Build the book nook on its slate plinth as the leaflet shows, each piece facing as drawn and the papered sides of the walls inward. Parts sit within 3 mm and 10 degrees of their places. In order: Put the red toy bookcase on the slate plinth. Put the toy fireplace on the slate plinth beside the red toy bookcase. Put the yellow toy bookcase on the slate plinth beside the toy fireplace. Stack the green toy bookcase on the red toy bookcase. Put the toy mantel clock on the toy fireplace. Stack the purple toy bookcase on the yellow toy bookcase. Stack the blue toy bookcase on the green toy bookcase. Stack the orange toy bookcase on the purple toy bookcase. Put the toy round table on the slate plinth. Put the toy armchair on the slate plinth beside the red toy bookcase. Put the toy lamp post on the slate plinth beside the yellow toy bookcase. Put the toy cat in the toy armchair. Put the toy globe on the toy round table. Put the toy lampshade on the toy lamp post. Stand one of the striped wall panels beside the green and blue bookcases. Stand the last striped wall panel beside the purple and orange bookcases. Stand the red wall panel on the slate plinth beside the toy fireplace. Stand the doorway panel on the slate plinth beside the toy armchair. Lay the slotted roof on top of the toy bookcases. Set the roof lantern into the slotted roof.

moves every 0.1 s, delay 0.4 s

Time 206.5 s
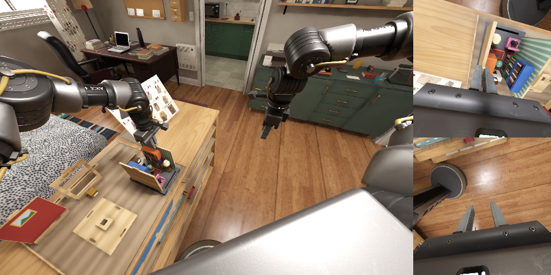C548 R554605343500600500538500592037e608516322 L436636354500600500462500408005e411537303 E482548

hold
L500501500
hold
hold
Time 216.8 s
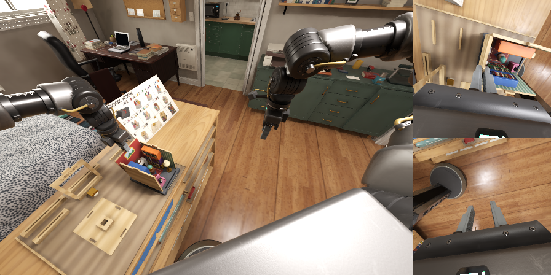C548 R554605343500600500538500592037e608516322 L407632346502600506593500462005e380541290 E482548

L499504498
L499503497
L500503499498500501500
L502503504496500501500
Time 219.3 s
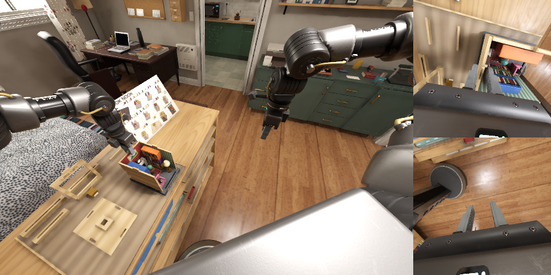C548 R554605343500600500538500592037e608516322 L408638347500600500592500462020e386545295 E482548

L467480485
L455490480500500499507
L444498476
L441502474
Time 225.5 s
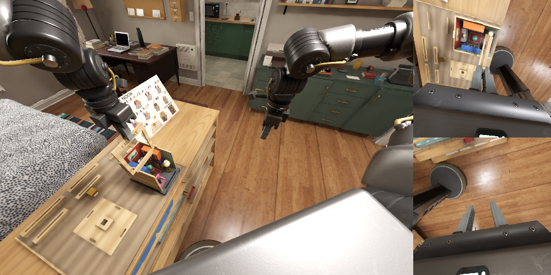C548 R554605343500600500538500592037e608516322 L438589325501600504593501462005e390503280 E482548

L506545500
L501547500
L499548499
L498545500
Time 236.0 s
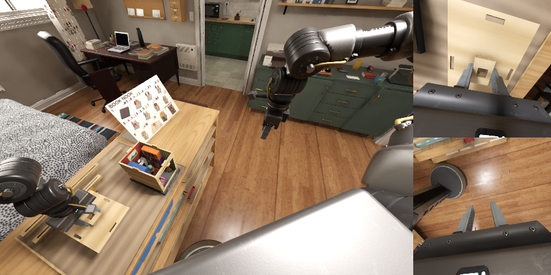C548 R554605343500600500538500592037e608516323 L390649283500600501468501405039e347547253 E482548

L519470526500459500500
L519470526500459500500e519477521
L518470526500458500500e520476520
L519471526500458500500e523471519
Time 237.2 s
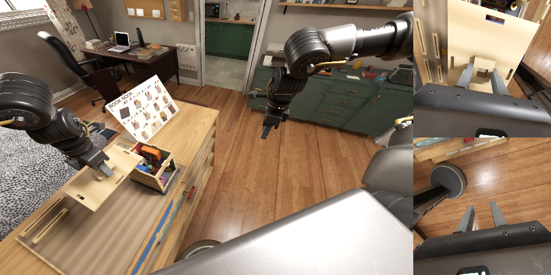C548 R554605343500600500538500592037e608516322 L411614312500600500596500471039e369523276 E482548

L519511525501459500500e525502520
L518510525500460500500e525505520
L518511524500460500500e522512519
L517513523500463500500e521516518
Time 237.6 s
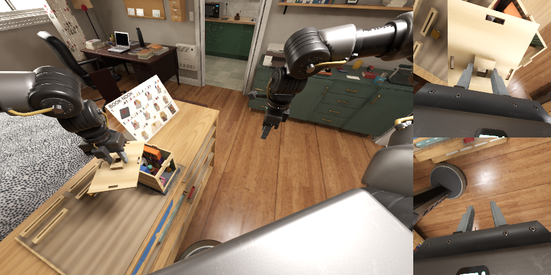C548 R554605343500600500538500592037e608516322 L417617321500600500598500522039e375527283 E482548

L514514520501468500500
L511514515501476500500
L507512509501484500500
L504510504500492500500
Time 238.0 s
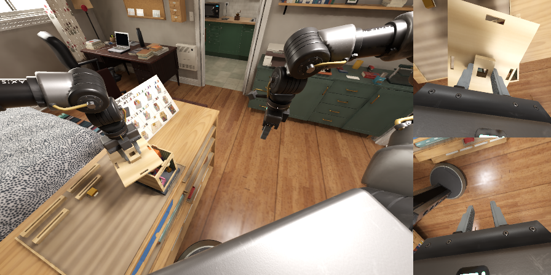C548 R554605343500600500538500592037e608516322 L426623333500600499565500576039e387532293 E482548

L501507501500497500500
hold
hold
hold
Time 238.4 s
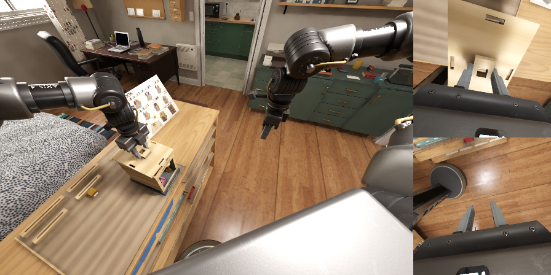C548 R554605343500600500538500592037e608516322 L430628338500600500540500591039e391536296 E482548

hold
hold
hold
hold
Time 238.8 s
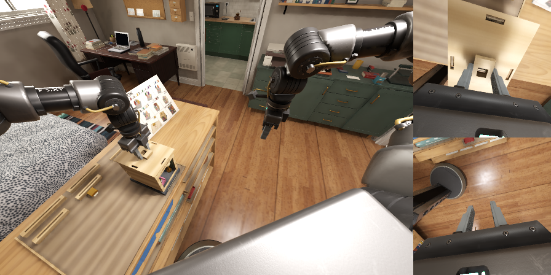C548 R554605343500600500538500592037e608516322 L430630338500600500538500593039e391538296 E482548

hold
L500501500
L499503500
L499505499
L500506499
L500507500
L500507500
L500506500
L500505499
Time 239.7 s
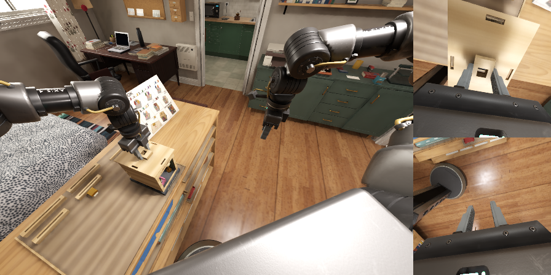C548 R554605343500600500538500592037e608516322 L430631338500600500538500592039e391539297 E482548

hold
hold
hold
L500501500500500500515
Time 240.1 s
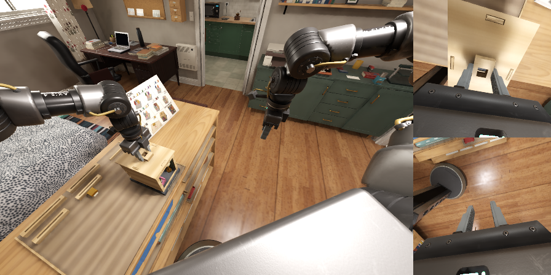C548 R554605343500600500538500592037e608516322 L430634339500600500538500592039e392541297 E482548

L500500500
hold
L500499500
L500496500
L499491500
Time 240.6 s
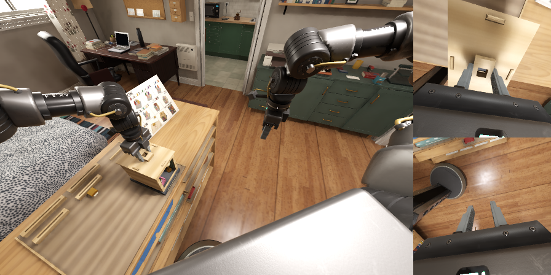C548 R554605343500600500538500592037e608516322 L430634339500600500538500592045e391541297 E482548

L497484498
L493478497
L483477493
L470478489
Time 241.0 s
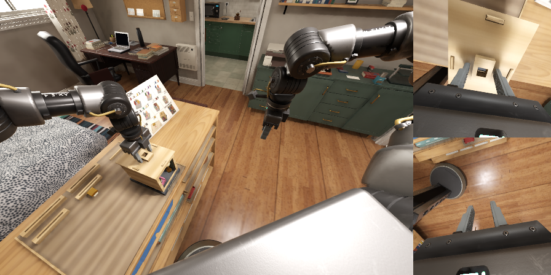C548 R554605343500600500538500592037e608516322 L430633338500600500538500592054e391541297 E482548

L456485484e468486476
L446491481e463489471
L442498479500501500500
L443504479
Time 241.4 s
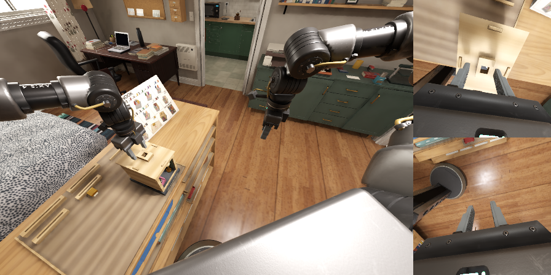C548 R554605343500600500538500592037e608516322 L425625337500600500538500592054e388536294 E482548

L447516481
L451527482
L457537484
L459544486
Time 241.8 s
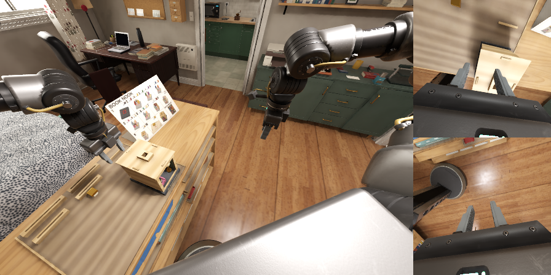C548 R554605343500600500538500592037e608516322 L404622329500600501539499592054e374532283 E482548

L460548486500501500500e485525486
L460549485
L462548486
L464546487
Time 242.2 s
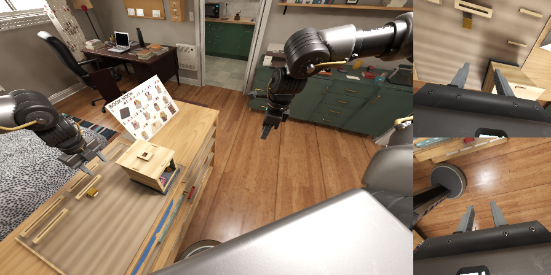C548 R554605343500600500538500592037e608516322 L383636322500600500539500592054e360541271 E482548

L470540489500500501500
L478533492
L488521496
L494513498
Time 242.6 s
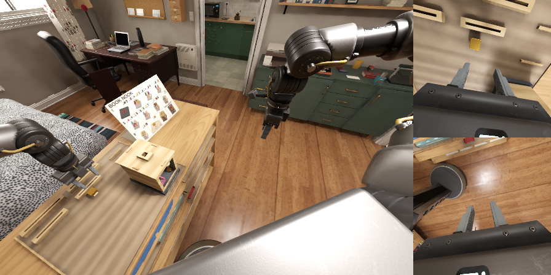C548 R554604343500600500538500592037e608516322 L367655317501600500540500592054e355552267 E482548

hold
hold
hold
hold
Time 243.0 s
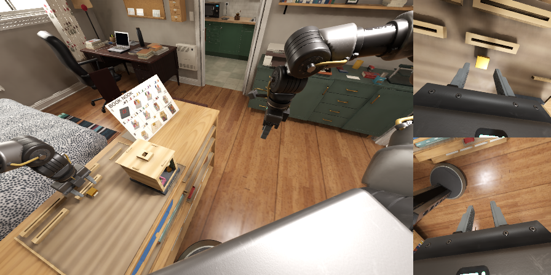C548 R554604343500600500538500592037e609516322 L361665314500600500540500592054e355558266 E482548

hold
L500504500500501500500
L500508500
L499515500
L499518500
L500517500
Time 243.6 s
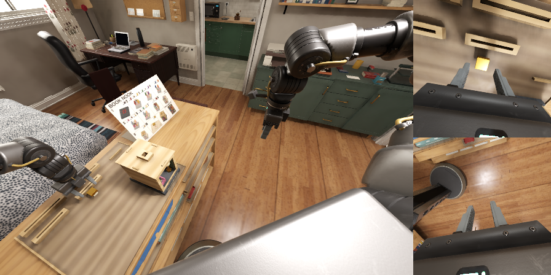C548 R554604343500600500538500592037e608516322 L361666314500600500540500592054e354559266 E482548

L500511500e501513499
L500505500
hold
hold
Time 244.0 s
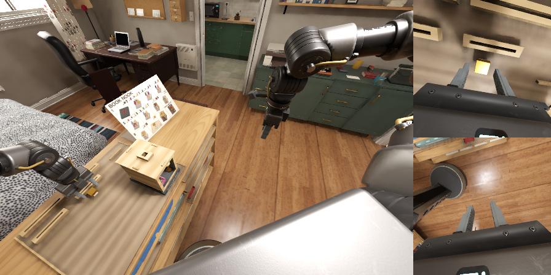C548 R554604343500600500538500592037e608516322 L360671314500600500541500591054e355562267 E482548

L500500500500500500460
L500500500500500500460
L500500500500500500460
L500500500500500500460
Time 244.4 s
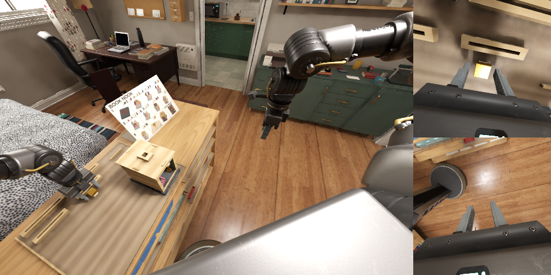C548 R554605343500600500538500592037e608516322 L360674314500600500541500591054e356566267 E482548

L500500500500500500468
hold
hold
hold
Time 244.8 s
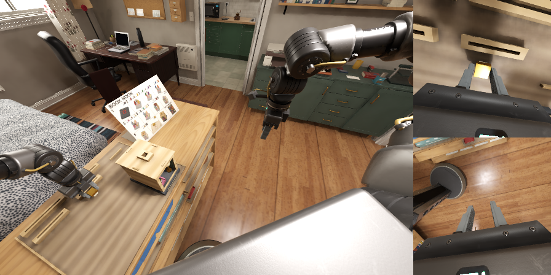C548 R554605343500600500538500592037e608516322 L360674314500600500541500591032e356566267 E482548

L500497500
L501492500
L504482501
L509473503
L517462506
L525453508
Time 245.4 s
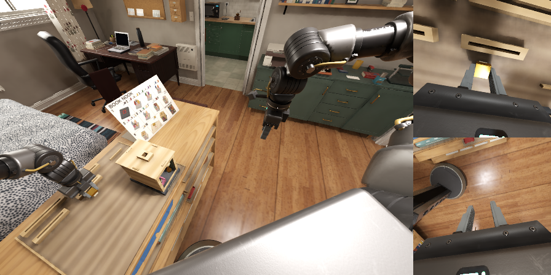C548 R554605343500600500538500592037e608516322 L360674314500600500541500591031e356566267 E482548

L532449511
L537447513500499499500e510468512
L540447514
L541447514
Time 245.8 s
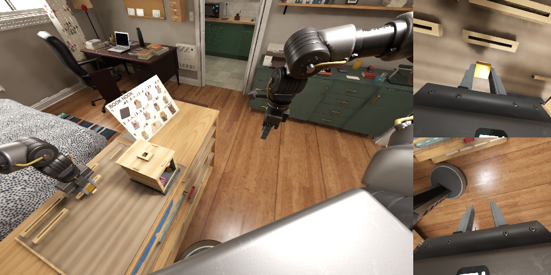C548 R554605343500600500538500592037e608516322 L365662316500600500541500591031e355557266 E482548

L542449514499500500500e520466519
L543453515e526462522
L546462517499499500500e530467524
L551472518
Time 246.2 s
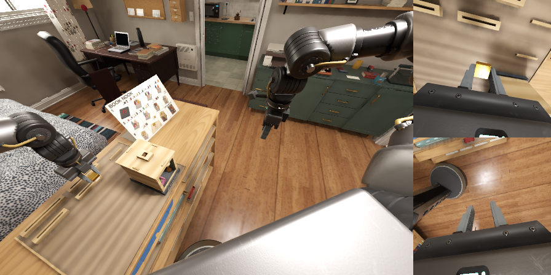C548 R554605343500600500538500592037e608516322 L378643320500600501540499592031e357547269 E482548

L556483520e538483529
L559491521e543486531
L557499520500499500500e543494530
L552503517e538502526
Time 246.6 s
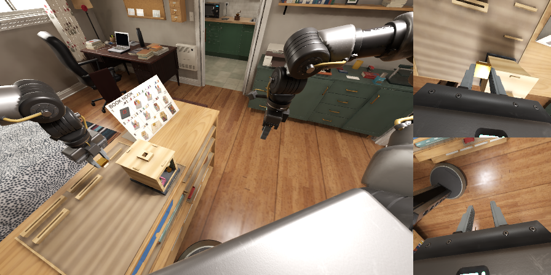C548 R554605343500600500538500592037e608516323 L395624327500600500539500592031e367533277 E482548

L539506513e529506519
L525508508e518507512
L511508504e509505506
L503507501
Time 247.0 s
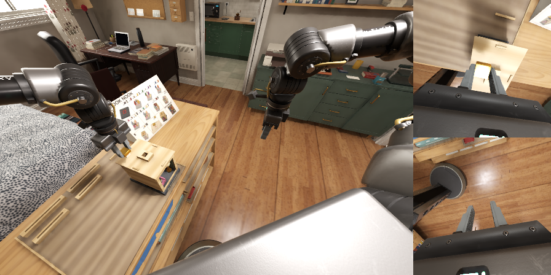C548 R554605343500600500538500592037e608516322 L420620335500600500538501592031e387529292 E482548

hold
hold
hold
hold
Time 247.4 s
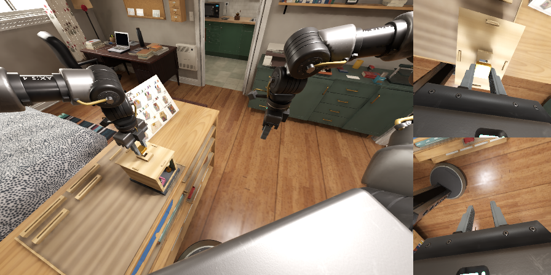C548 R554605343500600500538500592037e608516322 L430623338500600500538500592031e392531295 E482548

hold
hold
hold
hold
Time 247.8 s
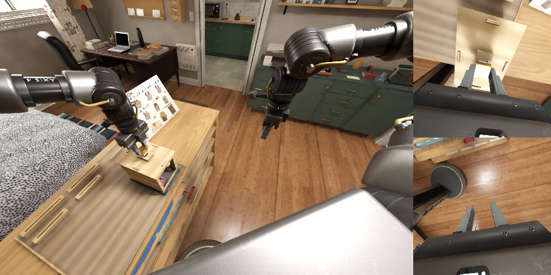C548 R554605343500600500538500592037e608516322 L430624338500600500538500592031e393531295 E482548

L500501500502500504500
L500502500504500509500
L500503500506500515500
L500504500507500518500e533491511
L501504501508500519500e542488512
L500504501507500518500e541492511
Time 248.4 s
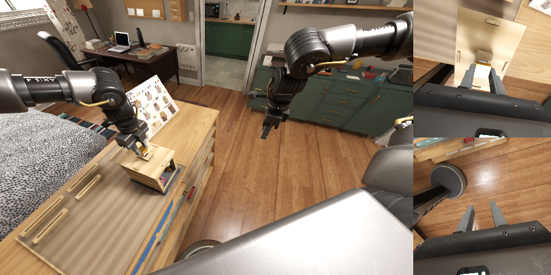C548 R554605343500600500538500592037e609516322 L430624338497600501538500592031e395531296 E482548

L500504500505500512500e528499508
L500504500502500506500
L499506500
L498509500500500500500
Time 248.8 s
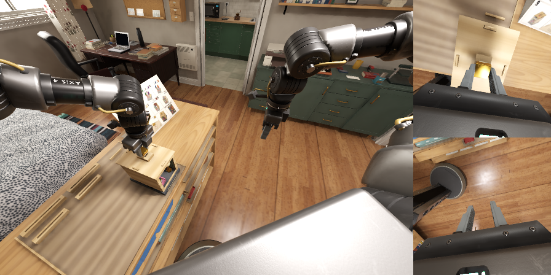C548 R554605343500600500538500592037e608516322 L430626338473596511538500593031e409527300 E482548

L498512500
L498516500
L498518500
L497518501
